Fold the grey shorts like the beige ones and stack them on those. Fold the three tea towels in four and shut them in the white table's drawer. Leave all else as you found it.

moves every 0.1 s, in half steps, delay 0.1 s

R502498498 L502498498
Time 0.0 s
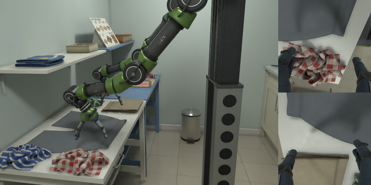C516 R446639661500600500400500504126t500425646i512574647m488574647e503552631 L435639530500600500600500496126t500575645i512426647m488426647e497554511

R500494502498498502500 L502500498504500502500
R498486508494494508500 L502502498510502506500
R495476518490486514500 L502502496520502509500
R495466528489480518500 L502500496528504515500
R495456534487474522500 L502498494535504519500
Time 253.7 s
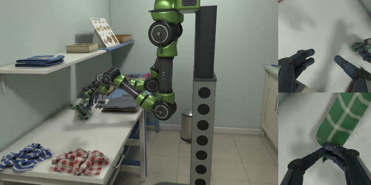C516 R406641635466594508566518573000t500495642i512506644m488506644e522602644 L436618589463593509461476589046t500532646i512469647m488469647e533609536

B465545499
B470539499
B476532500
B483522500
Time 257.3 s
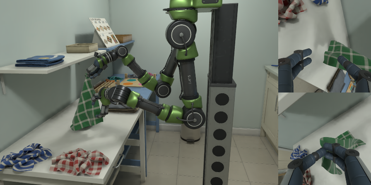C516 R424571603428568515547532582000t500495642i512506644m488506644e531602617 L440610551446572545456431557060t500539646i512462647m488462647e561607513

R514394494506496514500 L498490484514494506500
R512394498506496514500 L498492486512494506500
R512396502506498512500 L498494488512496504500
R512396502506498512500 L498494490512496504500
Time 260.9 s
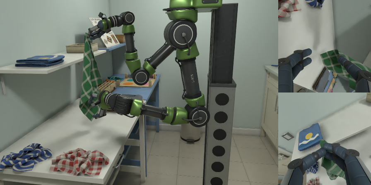C516 R429518603415550518536530588000t500495642i512505644m488506644e499580611 L438607545438556555458417537060t500539646i512462647m488462647e565606516

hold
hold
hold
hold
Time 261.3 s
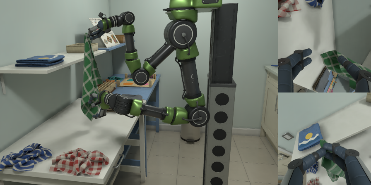C516 R429518603415550518536530588000t500495642i512505644m488506644e499580611 L438607545438556555458417537060t500539646i512462647m488462647e565606516

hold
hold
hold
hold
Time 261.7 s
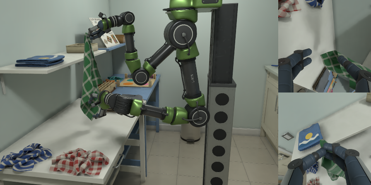C516 R429518603415550518536530588000t500495642i512505644m488506644e499580611 L438607545438556555458417537060t500539646i512462647m488462647e565606516

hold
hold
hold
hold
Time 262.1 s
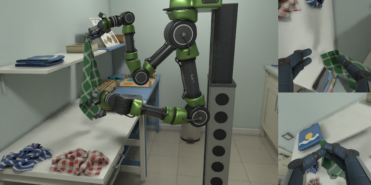C516 R429518603415550518536530588000t500495642i512505644m488506644e499580611 L438607545438556555458417537060t500539646i512462647m488462647e565606516

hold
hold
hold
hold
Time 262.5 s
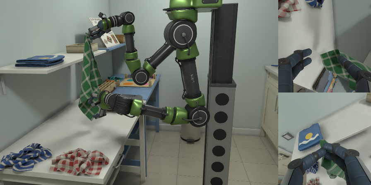C516 R429518603415550518536530588000t500495642i512505644m488506644e499580611 L438607545438556555458417537060t500539646i512462647m488462647e565606516

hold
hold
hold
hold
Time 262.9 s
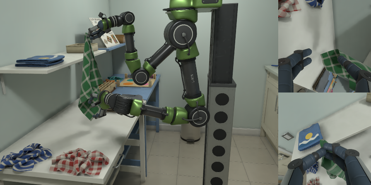C516 R429518603415550518536530588000t500495642i512505644m488506644e499580611 L438607545438556555458417537060t500539646i512462647m488462647e565606516

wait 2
R504500502508496502500 L502496502498502504500t500499500i500501500m500501500
R504500502516494504500 L502494504496504508500t500495499i500504499m500504499
R506500502526490505500 L500492506492508514500t500499500i500501500m500501500
R508500502534488507500 L500492506489512520500t500494499i500505499m500505499
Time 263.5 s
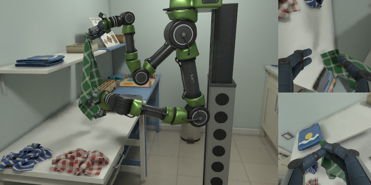C516 R429518603414548519534525591000t500495642i512505644m488506644e500580611 L438606545437555555460417539055t500537645i512464646m488464646e565606516

R510500502540486509500 L500490508489514524500t500501500i500499500m500499500
R510500502544486509500 L500490508487514524500i500499500m500499500
R510500502544484509500 L500490508487514524500
R508500502544484509500 L500490508487516524500
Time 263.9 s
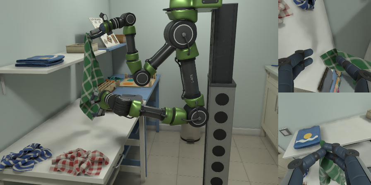C516 R430518603410539522526505597000t500495642i512505644m488506644e501582611 L437605546434551556475416547055t500536645i512464646m488464646e563607516

R508502502544484509500t500517491 L500490508487516524500
R508502502542486509500 L498490510489516524500
R510502502542486509500 L498490510489514524500
R510500502542486509500m500485493 L498490508487514524500
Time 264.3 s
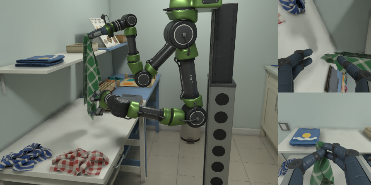C516 R430518604407528522517481597000t500495642i512505644m488506644e503584611 L437603548433546558492417555056t500537645i512464646m488464646e560607516

R510500504544486509500i500486493 L500490508487516524500
R510500504544488509500t500517490 L500490508487516526500
R510500502546492509500 L500488508487516526500
R510500502546496507500 L500486510485516528500
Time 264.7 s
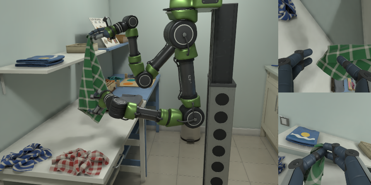C516 R432518604404517521512457590000t500496642i512505644m488506645e505585611 L436602549432540561509422561056t500537645i512464646m488464646e557608515

R512500500546498507500 L500486508485518528500
R512500502546498507500 L500486508485518528500
R512502502546498507500 L498486508485518528500
R510502502546498507500 L498486510485518528500
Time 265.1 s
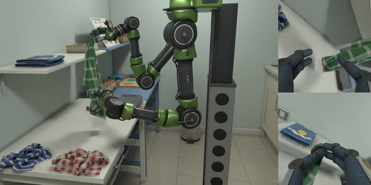C516 R433518604403507522512435575000t500496642i512505644m488506645e508587608 L436599550432534565528430566056t500537645i512464646m488464646e553608515

R512502502546500507500 L498486510485518528500
R512500502546500509500 L500486508485518528500
R512500502546500509500 L500486508485518528500
R512500502546498509500 L500484508485518530500
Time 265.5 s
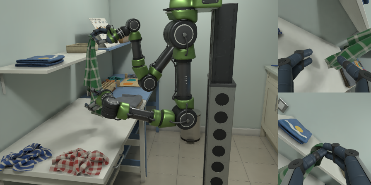C516 R434519604403497522515418555000t500496642i512505644m488506645e512590606 L436597552433529569545443568056t500537645i512464646m488464646e548609514

R512500504546494507500 L498486510483518531500
R512500506544490507500 L498486510483518533500
R512500506544486507500 L498486512481520533500
R512500506542484507500 L498486512481520535500
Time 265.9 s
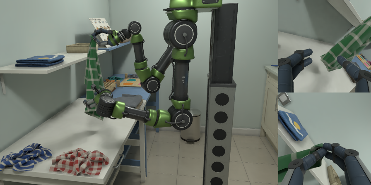C516 R436519604402487516517407531000t500496642i512504644m488506645e516593607 L435595553436524573562459567056t500537645i512464646m488464646e542609513

R512500506544484505500 L500486510481520535500
R510498506544484505500 L500486510483520533500
R510498506544484505500 L500486510483520533500
R510500506542484505500 L498486510483520533500
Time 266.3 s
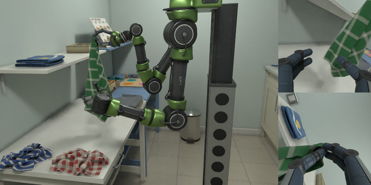C516 R437518605402482502519402508000t500496642i512504644m488506645e518594610 L435593555441519578575480562056t500537645i512464646m488464646e536609512

R510500504536486505500 L498488510485518528500
R510500504528490505500 L500490508487514522500
R508498502516494504500
L502496502496504506500
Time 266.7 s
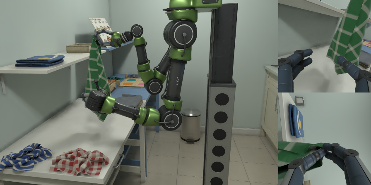C516 R438519605403480491521403490000t500496642i512504644m488506645e520596613 L434591557446517582583498556056t500537645i512464646m488464646e532608512

hold
L502498500
hold
hold
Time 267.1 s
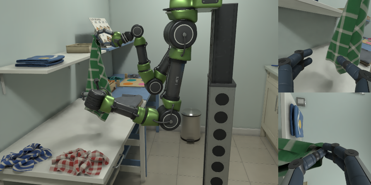C516 R439519605403479490522403488000t500496642i512504644m488506645e520596613 L434591557446517583584499555056t500537645i512464646m488464646e531608512

hold
hold
R504498502 L504498502
hold
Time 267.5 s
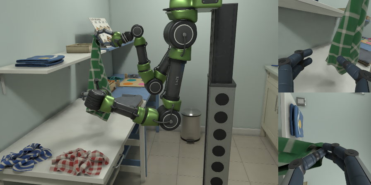C516 R439519605403479490522403488000t500496642i512504644m488506645e520596613 L434591557446517582584499555056t500537645i512464646m488464646e531608512

hold
hold
hold
hold
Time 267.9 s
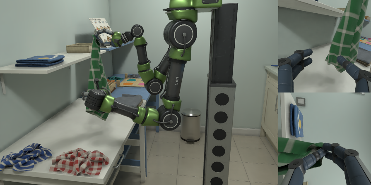C516 R439518605403479490522403488000t500496642i512504644m488506645e520596613 L434591557446517582584499555056t500537645i512464646m488464646e531608512

hold
hold
hold
hold
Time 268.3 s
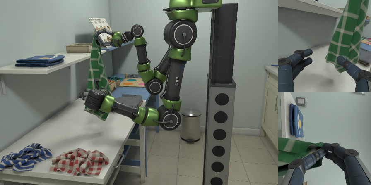C516 R439518605403479490522403488000t500496642i512504644m488506645e520596613 L434591557446517582584499555056t500537645i512464646m488464646e531608512

hold
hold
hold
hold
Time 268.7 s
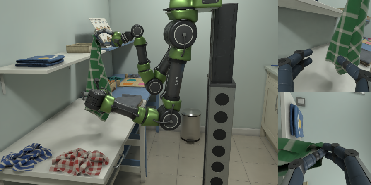C516 R439518605403479490522403488000t500496642i512504644m488506645e520596613 L434591557446517582584499555056t500537645i512464646m488464646e531608512

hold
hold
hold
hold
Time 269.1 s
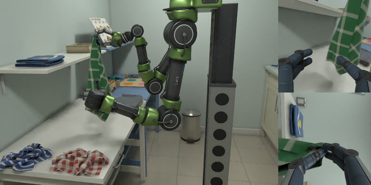C516 R439518605403479490522403488000t500496642i512504644m488506645e520596613 L434591557446517582584499555056t500537645i512464646m488464646e531608512

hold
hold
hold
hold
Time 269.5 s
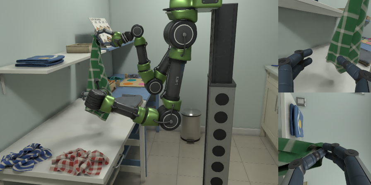C516 R439518605403479490522403488000t500496642i512504644m488506645e520596613 L434591557446517582584499555056t500537645i512464646m488464646e531608512

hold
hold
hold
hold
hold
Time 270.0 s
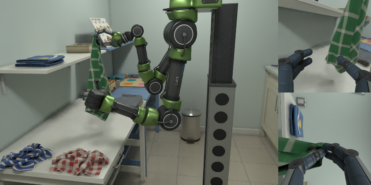C516 R439518605403479490522403488000t500496642i512504644m488506645e520596613 L434591557446517582584499555056t500537645i512464646m488464646e531608512

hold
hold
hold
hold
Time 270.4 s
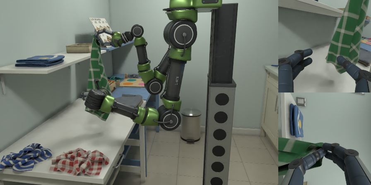C516 R439518605403479490522403488000t500496642i512504644m488506645e520596613 L434591557446517582584499555056t500537645i512464646m488464646e531608512

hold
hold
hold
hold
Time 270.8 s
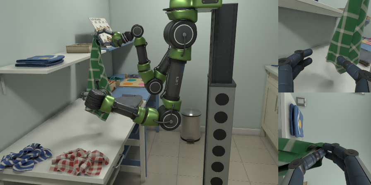C516 R439518605403479490522403488000t500496642i512504644m488506645e520596613 L434591557446517582584499555056t500537645i512464646m488464646e531608512

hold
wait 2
L512508508498494500500t500495500i500505500m500505500
L525520517498486500500
L541538529498474498500t500499500i500501500m500501500
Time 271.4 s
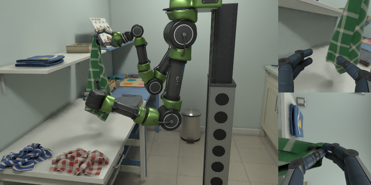C516 R438519605403479490522403488000t500496642i512504644m488506645e520596613 L435592558444518581582500557050t500534645i512467646m488467646e535608512

L553550538498466498500t500493499i500506499m500506499
L561558544498462498500t500499500i500501500m500501500
L561560546496460498500t500493499i500506500m500506500
L556558552496462496500t500502501i500499501m500499501
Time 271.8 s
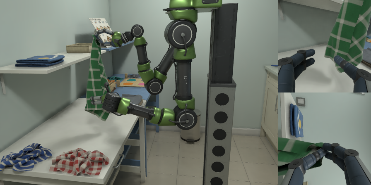C516 R439518605403479490522403488000t500496642i512504644m488506645e520596613 L444601565428520567568499573043t500530645i512470646m488470646e557608513

L550556559496464496500
L544552567498468498500m500498500
L540550571498470498500t500501500i500499500
R502498500 L538550573498472498500
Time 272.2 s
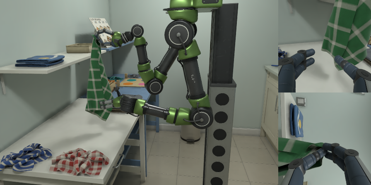C516 R439518605403479490522403488000t500496642i512504644m488506645e520596613 L451611575417523551552500585046t500532646i512469647m488469647e570604505

L536548573498472498500
L532540563498476498500
L525528549500482500500
L515514530500490500500
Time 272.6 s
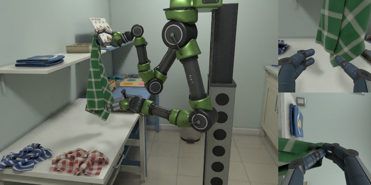C516 R439518605403479490522403488000t500496642i512504644m488506645e519596613 L456618586411524538539501592046t500532645i512469647m488469646e567604495

L508506516
hold
hold
hold
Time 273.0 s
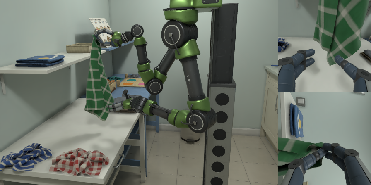C516 R439518605403479490522403488000t500496642i512504644m488506645e519596613 L457619588410524536537500593046t500532645i512469647m488469646e565604494

hold
hold
hold
hold
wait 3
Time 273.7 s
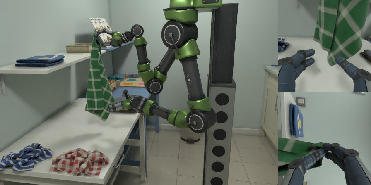C516 R439518605403479490522403488000t500496642i512504644m488506645e520596613 L457619588410525536537500593046t500532645i512469647m488469646e565604494

hold
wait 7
L498500502
L492500506
L484500512
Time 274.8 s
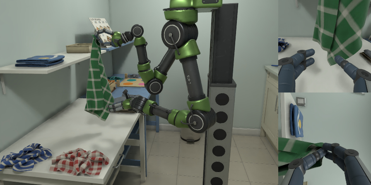C516 R439518605403479490522403488000t500496642i512504644m488506645e519596613 L457619588410525536537500593046t500532645i512469647m488469646e565604495

L478498517
L477500519
L475498519
L474500517502500500500
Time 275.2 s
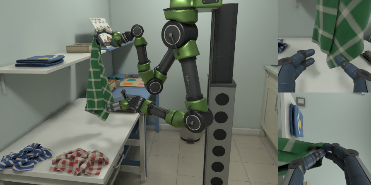C516 R439518605403479490522403488000t500496642i512504644m488506645e519596613 L453619591410524536537500593046t500532645i512469647m488469646e561606498

L472498513
L472500509
L470498509
L468500507
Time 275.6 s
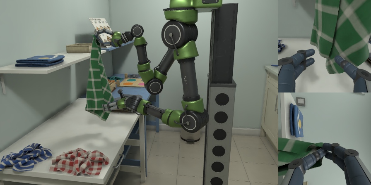C516 R439518605403479490522403488000t500496642i512504644m488506645e519596613 L448619593410524536537499593046t500532645i512469647m488469646e558607502

L468498507
L468498507
L470498505
L474498505
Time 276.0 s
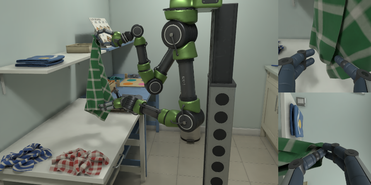C516 R439518605403479490522403488000t500496642i512504644m488506645e519596613 L442620594410524536537499593046t500532645i512469647m488469646e554608506

L482500503
L490500502
hold
hold
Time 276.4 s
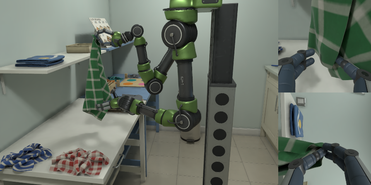C516 R439518605403479490522403488000t500496642i512504644m488506645e520596613 L439620595410524536537500593046t500532645i512469647m488469646e552608507

L502498500
hold
hold
hold
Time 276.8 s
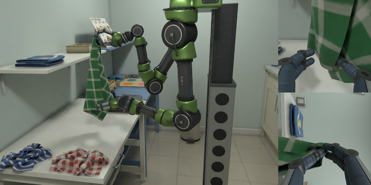C516 R439518605403479490522403488000t500496642i512504644m488506645e520596613 L439620595410524536537500593046t500532645i512469647m488469646e552608507

hold
hold
hold
hold
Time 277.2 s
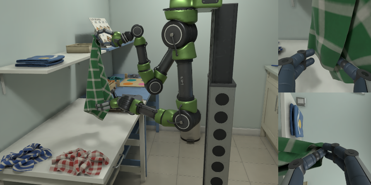C516 R439518605403479490522403488000t500496642i512504644m488506645e520596613 L439620595410524536537500593046t500532645i512469647m488469646e552608507

hold
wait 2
L500500502t500498500i500502500m500502500
L498500504t500490498i500508499m500507499
L496502508t500495500i500505500m500505500
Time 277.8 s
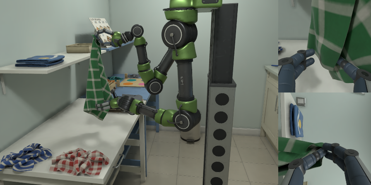C516 R439518605403479490522403488000t500496642i512504644m488506645e520596613 L438620595410524536537500593044t500531645i512470647m488470646e552608507

L496502508t500496500i500505500m500504500
Li500501500m500501500
Lt500489497i500509498m500508498
Lt500499500i500502500m500502500
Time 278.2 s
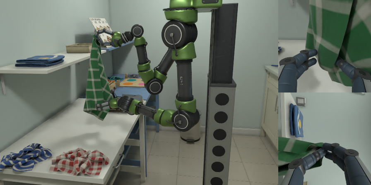C516 R439518605403479490522403488000t500496642i512504644m488506645e520596613 L438620596410524536537500593033t500525645i512475646m488475646e551608508

Lt500497501i500504501m500503501
Lt500499502i500503501m500502501
Lt500497501i500504500m500504501
Lt500495500i500506500m500505500
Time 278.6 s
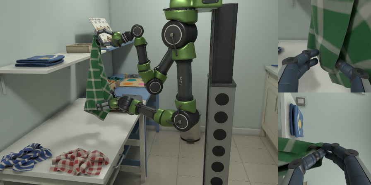C516 R439518605403479490522403488000t500496642i512504644m488506645e520596613 L438620596410524536537500593023t500520646i512481647m488479646e551608508

Lt500495500i500505500m500505500
Lt500495500i500505500m500505500
Lt500495500i500506500m500505500
Lt500495500i500505500m500505500
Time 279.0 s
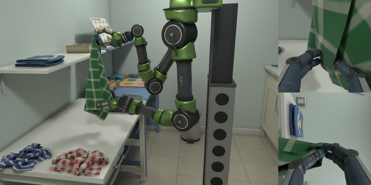C516 R439518605403479490522403488000t500496642i512504644m488506645e520596613 L438620596410524536537500593012t500515646i512486647m488485647e551608508

Lt500495500i500505500m500505500
Lt500495500i500506500m500505500
Lt500495500i500506500m500505500
Lt500495500i500506500m500505500
